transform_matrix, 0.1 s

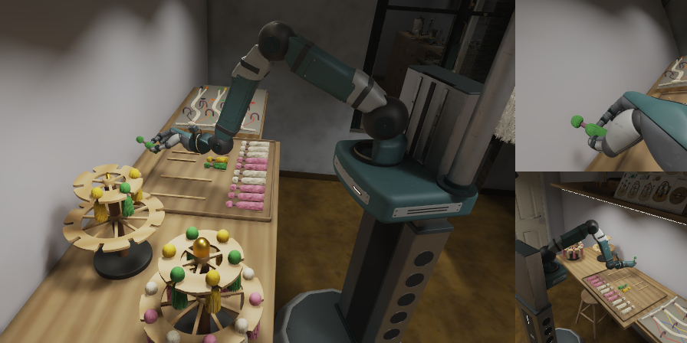R 673 -311 131, 94 12 -33, 17 -98 11, 8, tips 15 31 124, 15 63 125, 6 45 63. Base. Camera 568 741 658, -20 -83 -51, -98 20 6
matrix: 0.310 0.169 0.936 0.673 0.161 -0.979 0.124 -0.311 0.937 0.112 -0.331 0.131; gripper: 0.008; thumb: 0.015 0.031 0.124; index: 0.015 0.063 0.125; middle: 0.006 0.045 0.063
base: 0.000 0.000 0.000

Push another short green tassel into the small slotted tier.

matrix: 0.169 0.226 0.959 0.694 0.174 -0.965 0.196 -0.259 0.970 0.134 -0.203 0.147; gripper: 0.000; thumb: 0.017 0.051 0.117; index: 0.018 0.042 0.117
base: 0.000 0.000 0.001
